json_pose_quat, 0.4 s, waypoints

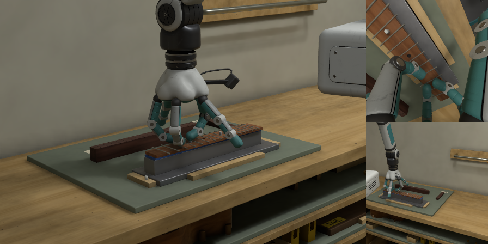R 540 -37 69, 0 0 -100, 25 97 0, 21, tips 0 -18 132, 113 -37 129, 11 15 132, -11 15 133, -113 -37 129. Base. Camera -119 904 415, 55 -79 -26, -82 -57 -2
{"arm": {"position": [0.540, -0.037, 0.069], "rotation": [0.001, -0.127, -0.992, 0.001], "gripper": 0.021, "thumb": [0.000, -0.018, 0.132], "index": [0.113, -0.037, 0.129], "middle": [0.011, 0.015, 0.132], "ring": [-0.011, 0.015, 0.133], "little": [-0.113, -0.037, 0.129]}, "base": [0.000, 0.000, 0.000]}

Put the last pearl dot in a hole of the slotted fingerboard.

{"arm": {"position": [0.540, -0.038, 0.084], "rotation": [0.001, -0.127, -0.992, -0.001], "thumb": [0.000, -0.019, 0.133]}}
